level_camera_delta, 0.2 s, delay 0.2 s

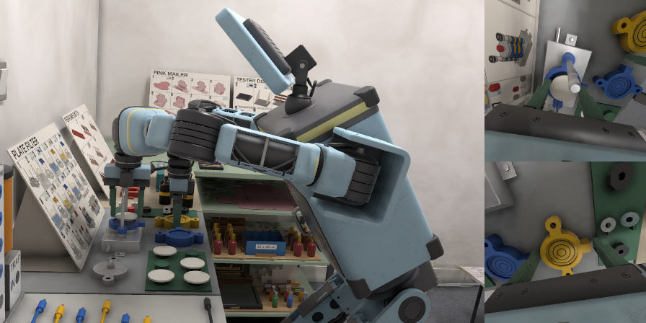R -151 458 1356, 0 100 1, -14 -1 99, 101. L -261 403 1203, 1 100 0, 99 -1 14, 55. Base. Camera 484, 2 20 98, 100 -9 0

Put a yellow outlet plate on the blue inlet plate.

R500500500500500500478 L495512500500500501497 B500500500
